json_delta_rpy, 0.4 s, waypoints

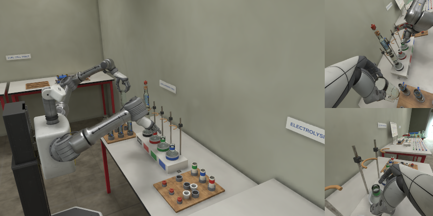R 668 -31 199, 61 14 -78, 22 -98 0, 43, tips 12 10 134, 16 91 135, 7 47 79, -11 44 70. L 603 406 380, 0 0 -100, -77 64 0, 36, tips 14 -23 134, 26 -75 135, 7 -76 135, -11 -47 60. Base. Camera 13 -1412 924, 43 83 -35, 89 -46 -2

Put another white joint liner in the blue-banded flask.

{"right": {"position": {"x": -25.4, "y": -141.3, "z": -31.0}, "rotation": {"roll": -1.0, "pitch": 3.3, "yaw": 0.0}, "thumb": {"thumb_x": 0.0, "thumb_y": 0.7, "thumb_z": 0.0}, "middle": {"middle_x": 0.0, "middle_y": 0.0, "middle_z": 1.0}, "ring": {"ring_x": 0.0, "ring_y": -1.0, "ring_z": 1.0}}, "left": {"position": {"x": -4.7, "y": -88.3, "z": 112.8}, "rotation": {"roll": -0.1, "pitch": 0.3, "yaw": 18.6}, "grip": 0.21, "thumb": {"thumb_x": 4.0, "thumb_y": -28.0, "thumb_z": -8.0}, "index": {"index_x": -1.9, "index_y": 13.8, "index_z": -3.7}, "middle": {"middle_x": -0.5, "middle_y": 13.8, "middle_z": -4.9}, "ring": {"ring_x": 0.0, "ring_y": 0.7, "ring_z": 0.3}}, "base": {"forward": -0.1, "left": -0.1, "turn_left": 0.0}}
